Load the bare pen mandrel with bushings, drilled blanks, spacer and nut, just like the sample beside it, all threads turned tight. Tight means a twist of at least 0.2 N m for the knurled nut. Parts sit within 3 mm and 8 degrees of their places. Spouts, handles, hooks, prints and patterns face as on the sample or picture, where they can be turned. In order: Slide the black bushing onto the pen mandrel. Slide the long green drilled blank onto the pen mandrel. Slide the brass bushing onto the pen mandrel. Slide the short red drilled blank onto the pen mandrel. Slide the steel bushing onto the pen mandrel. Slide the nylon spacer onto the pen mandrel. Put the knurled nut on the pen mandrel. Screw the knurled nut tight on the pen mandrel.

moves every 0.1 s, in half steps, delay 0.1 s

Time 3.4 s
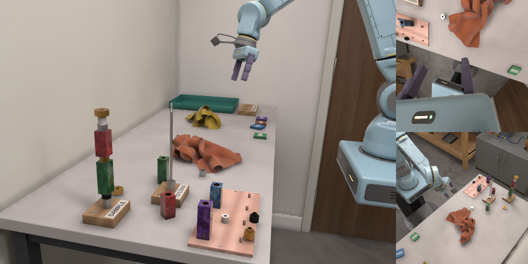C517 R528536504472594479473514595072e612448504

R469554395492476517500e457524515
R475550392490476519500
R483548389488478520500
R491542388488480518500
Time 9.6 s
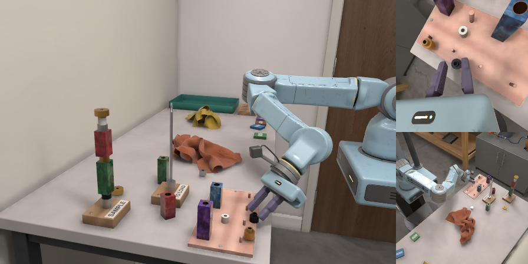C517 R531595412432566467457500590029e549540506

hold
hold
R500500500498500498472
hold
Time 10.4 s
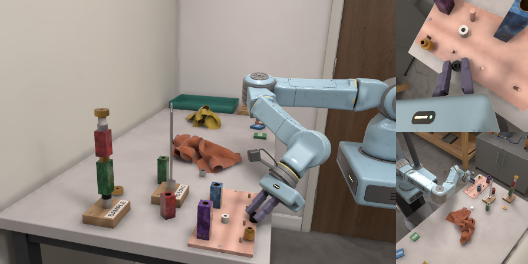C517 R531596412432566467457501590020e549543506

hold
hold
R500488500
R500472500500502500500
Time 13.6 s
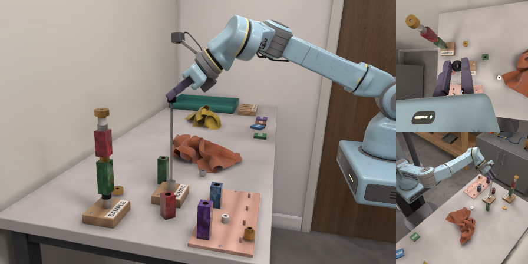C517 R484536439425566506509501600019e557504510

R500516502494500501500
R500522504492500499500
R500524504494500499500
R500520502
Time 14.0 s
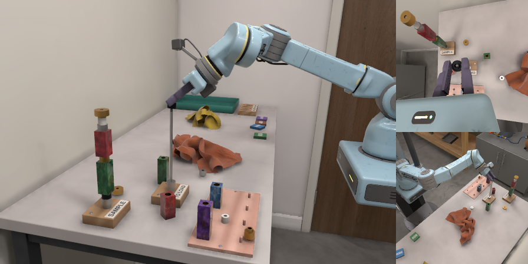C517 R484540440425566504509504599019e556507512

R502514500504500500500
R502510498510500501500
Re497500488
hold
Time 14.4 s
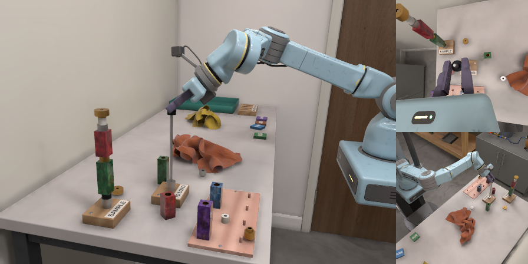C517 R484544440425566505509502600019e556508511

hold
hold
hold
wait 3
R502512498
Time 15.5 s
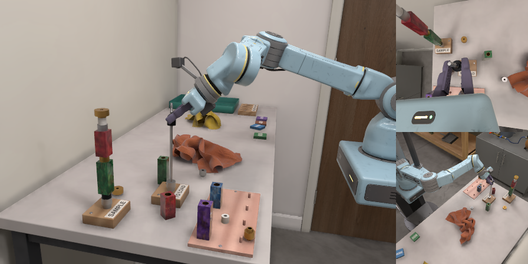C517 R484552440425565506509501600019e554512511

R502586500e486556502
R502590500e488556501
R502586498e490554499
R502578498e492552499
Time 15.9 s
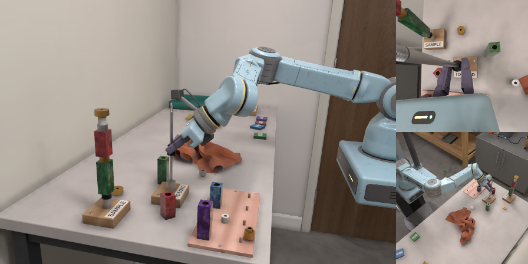C517 R484571440425566507510501600019e552523511

R502570500e494548501
R502552500e496534498
R502536500e498522500
R502522498e498516496
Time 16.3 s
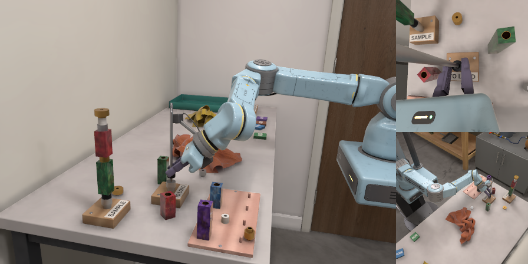C517 R484584440425566507510501600019e550533511

R502512498e500508500
R502504500e500506502
Re500502502
hold
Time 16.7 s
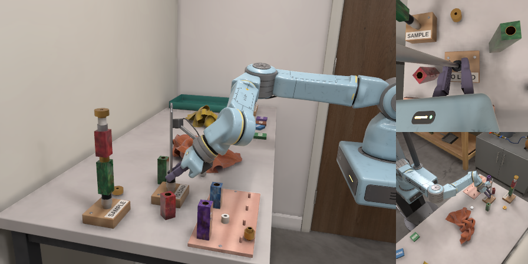C517 R484586440425566507510501600019e550535511

hold
R502500500
R502500500500500500511
hold
hold
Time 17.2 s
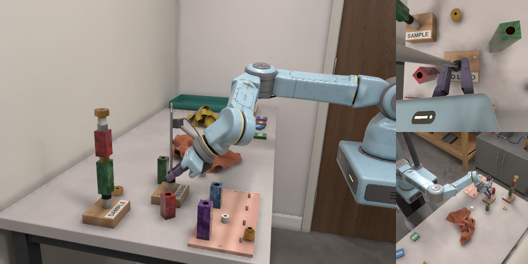C517 R484586440425566507510501600022e550535511

R500498500
R502498500
R510494503
R523486503
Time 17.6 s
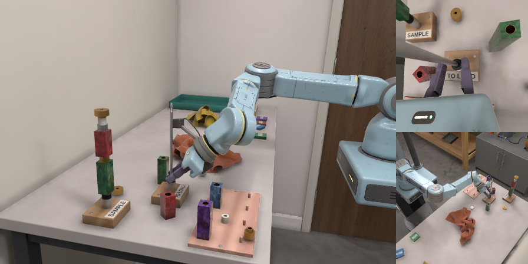C517 R485586440425566506510501600031e550535511

R538470502
R549456502e507460511
R540458513500502500500e510462517
R517468528500504502504e511472523
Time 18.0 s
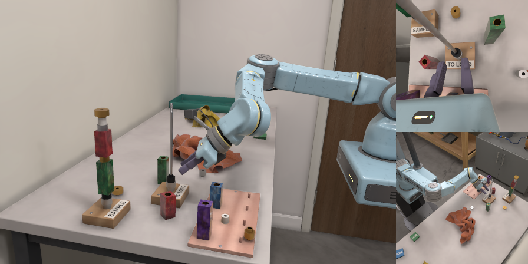C517 R493579440425565506509501600031e551529513

R488482550500508502500e512490533
R462494573500512504506e513506541
R451504582500512504500e516512546
R455510576500508504500e513516539
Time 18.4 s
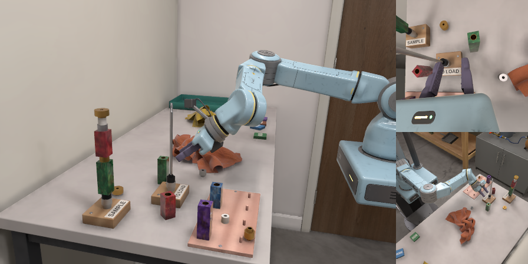C517 R489576453424564512516501599037e554526521

R466512554e510520531
R480514535502502502500
R491510513
hold
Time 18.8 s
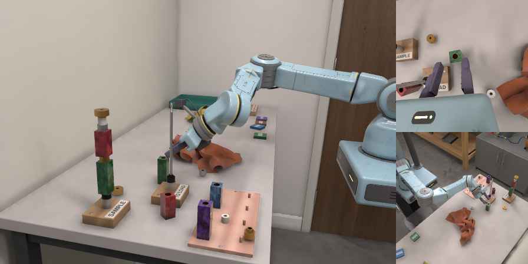C517 R483578463423562515519500598037e556529527

R500500500
hold
R500502500
R496508500
R490518501500500500497
R484530502
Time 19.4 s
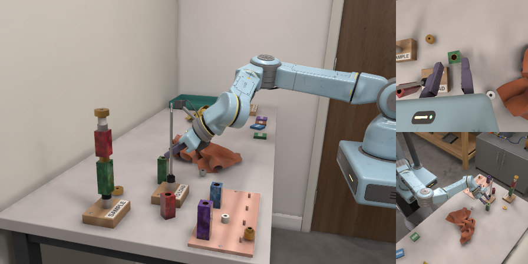C517 R483579463423562515519500598037e556530527

R478536501
R480534498
R484528498498500500500e495526493
R490520499e498524498
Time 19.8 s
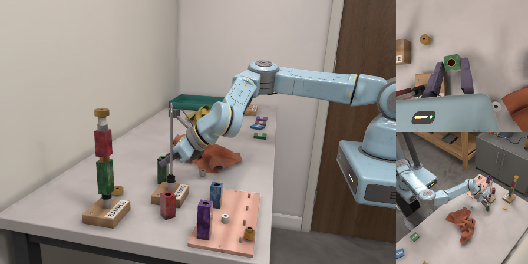C517 R479586464423562515519500598034e555535526

R492516499
hold
hold
hold
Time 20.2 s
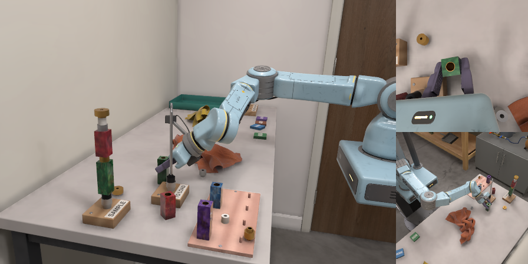C517 R477590463423562514519501598034e554539525

R500500500500500500466
hold
hold
hold
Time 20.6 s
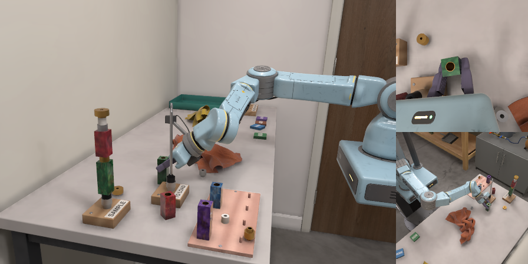C517 R477590463423562514519501598025e554539525

hold
hold
hold
hold
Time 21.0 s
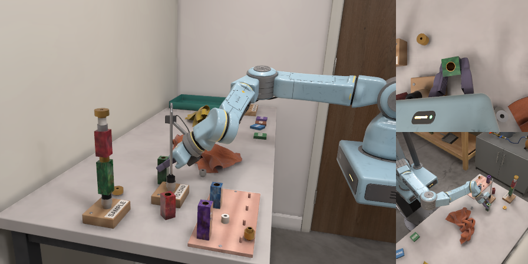C517 R477590463423562514519501598025e554539525

R500490502
R502478500
R506468499
R510462499
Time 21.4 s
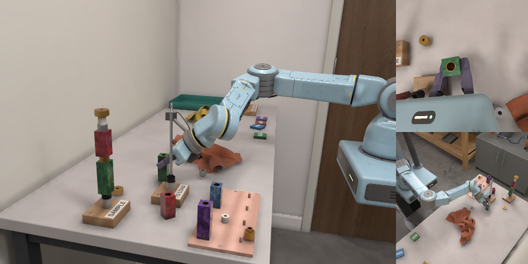C517 R477587463423562514519501598025e554537525

R520444500e507460507
R530424496500502500500e511442509
R536408496e512430503
R538402496500504500500e516424502
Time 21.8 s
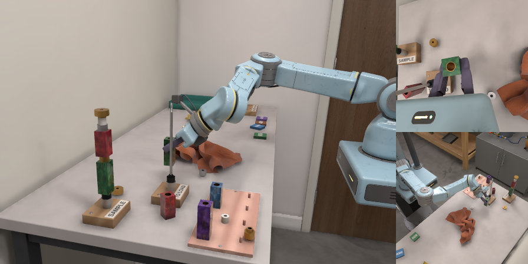C517 R482573463423562515520501598025e556528527

R540400495e520420500
R540402495e526414499
R540400495502502500500e530416498
R538400496500504498500e532420496
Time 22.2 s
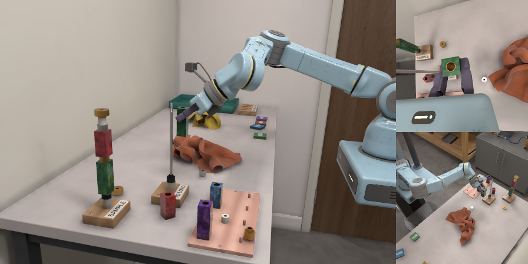C517 R491551462423562516521501598025e561510528

R531406490e529428489
R522414479500502500500e521438477
R499436456500502500500e503458453
R476456436500504500500e482482432
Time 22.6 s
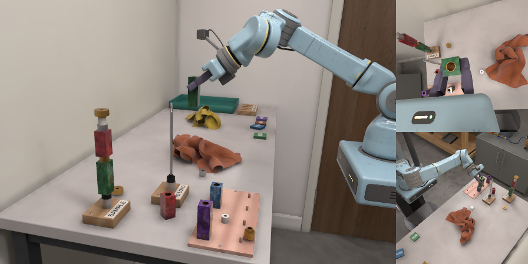C517 R497532458424562517523501597025e567495525

R463474426e472498419
R463482426e473506421
R473490441e479508440
R484496464e486508463
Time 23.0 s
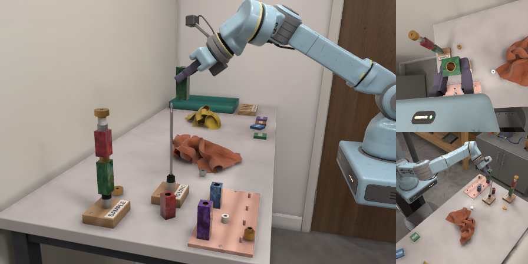C517 R490526443425563518525501597025e562493509

R494498485
hold
hold
hold
R488502503
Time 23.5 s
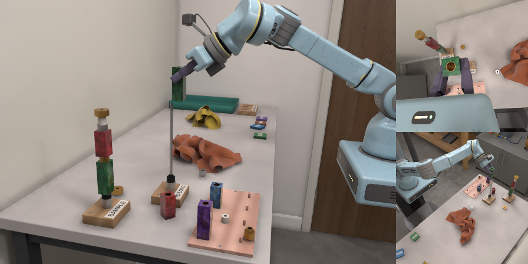C517 R488526439424563518524501597025e560494504

R479504507
R480510504
R488518501
R494528501e490520501
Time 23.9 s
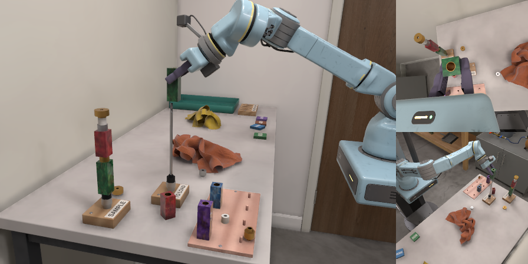C517 R485527440424563518524501597025e559496504

R496540502e488526503
R498558502e487532506
R500572500e484536504
R502582500e484540502
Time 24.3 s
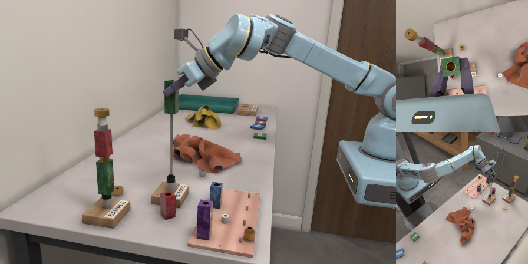C517 R484536441424563518525501597025e557501505

R502586500e482548502
R500588500500500500500e482550500
R500588500e484548498
R500584500e486548498
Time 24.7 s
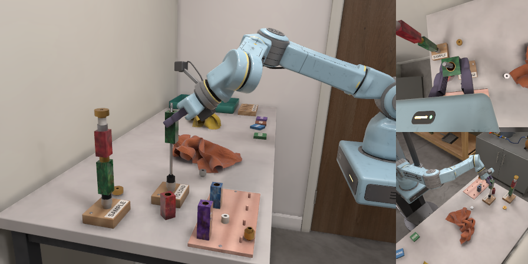C517 R484554441424563519525501597025e553511505

R500576500e488546499
R500560500e490540497
R502538500e494526499
R502522500
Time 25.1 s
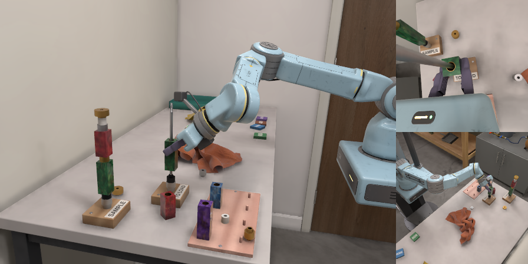C517 R484570441424562519525501597025e551520505

R500514500
R500510500
R500512500
hold
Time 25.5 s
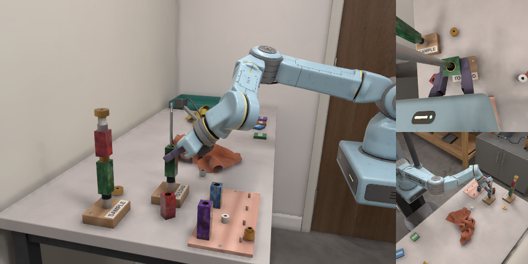C517 R484573441424562519525501597025e550522505

hold
R498506498502486498500
R498500498502474498500
R496500500500474498500e507514539
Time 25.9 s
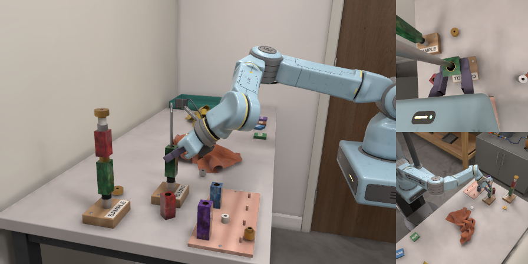C517 R484573440423561516521501598025e551522506

R498502500500482498500
R500502500500504498500
R502504500500524500500
R502504500500536500500e490492447
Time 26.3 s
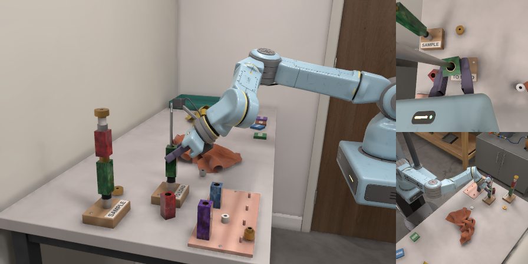C517 R484573440422562508511501599025e551524511

R504506504500534498500
R502508502500514498500
R500510500500492500500
R498512500500488498500
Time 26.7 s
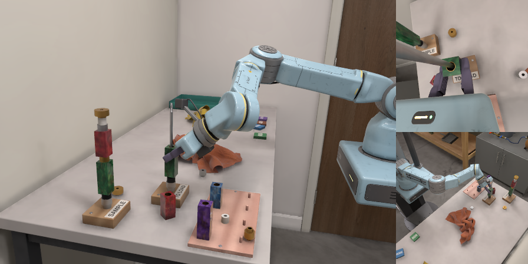C517 R484573440425562523530501595025e550522503

R498512500502494498500
hold
hold
R500506502500514498500
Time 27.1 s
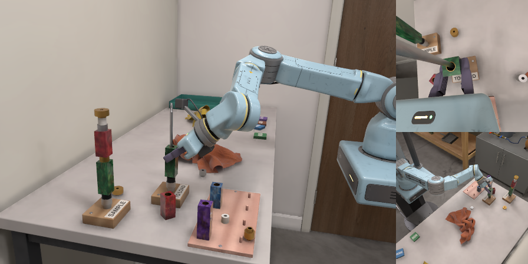C517 R484573440423561519525501597025e550522505

R502500502500526498500e496492464
R504500502500526498500
R502502502500518498500
R500502502500496500500
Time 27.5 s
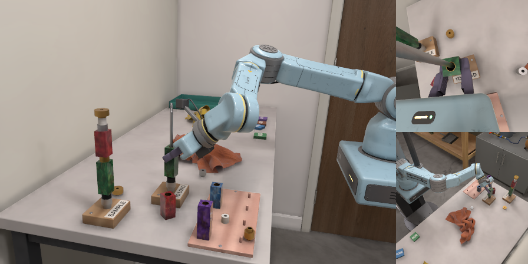C517 R485574441427562529538501593025e550521499

R496502500500476500500
R494502501500466500500e504522552
R496502496500466500500
R498504498500488500500
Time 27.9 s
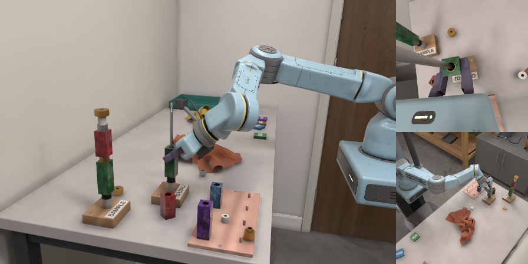C517 R484574441425562520526501596025e550523505

R500504500500508500500
R502504498500512500500
hold
hold
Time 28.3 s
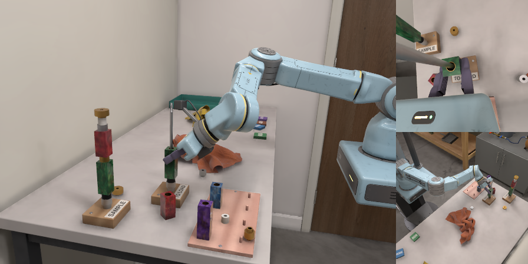C517 R484575440424562519525501597025e550523505

hold
hold
R500500502500500500511
hold
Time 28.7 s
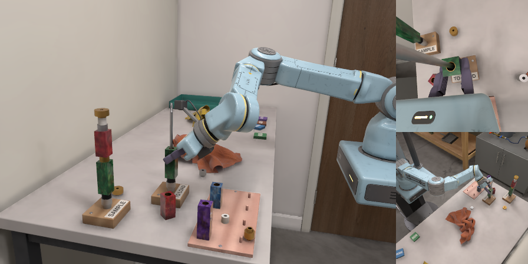C517 R484575441424562519525501597025e550523505

hold
hold
R502500500
R512498501
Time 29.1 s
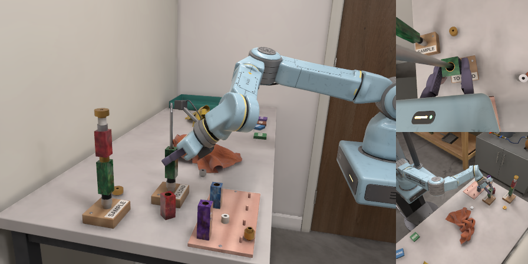C517 R484575441424562519525501597036e550523505

R524496499e503492506
R545492493e502488502
R564492480500498500500e503478494
R568498466500488500500e503482492
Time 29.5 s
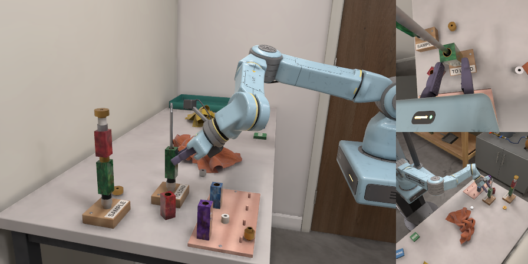C517 R492573440424562519525501597036e551522506

R561508453502476498500e499498492
R556516443502470498500e495512493
R551518438500466498500
R551520436500466498500
